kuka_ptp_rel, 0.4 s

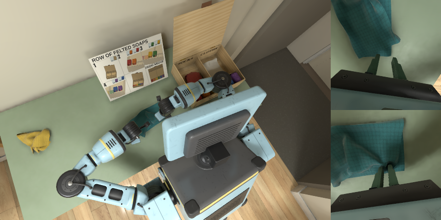R joints 126 14 -100 106 92 -81 81, 426 1 836, 0 0 -100, 18 -98 0, 14. L joints 138 52 -110 132 -90 78 158, 402 210 857, 6 0 -100, -98 17 -6, 34. Torso joints 341. Base. Camera 225 214 1868, 22 -23 -95, -48 -87 10

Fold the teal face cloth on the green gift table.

R: PTP_REL {A1 -0.10, A2 2.02, A3 -0.14, A4 1.20, A5 -0.33, A6 0.00, A7 -0.79}
R: GRIP(36.4)
